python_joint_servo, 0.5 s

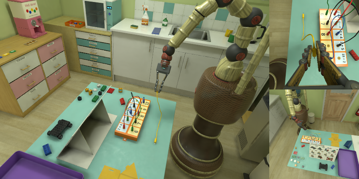R joints -18 2 52 96 63 35 48, 474 294 204, 2 55 -84, 100 6 7, 12. Torso joints 260. Base. Camera 356 1229 887, 23 -76 -60, -94 -33 6
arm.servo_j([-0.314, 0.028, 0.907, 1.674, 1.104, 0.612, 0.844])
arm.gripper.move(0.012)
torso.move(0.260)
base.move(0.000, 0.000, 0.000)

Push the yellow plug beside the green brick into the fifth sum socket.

arm.servo_j([-0.028, 0.222, 1.064, 1.440, 1.393, 0.933, 0.511])
arm.gripper.move(0.000)
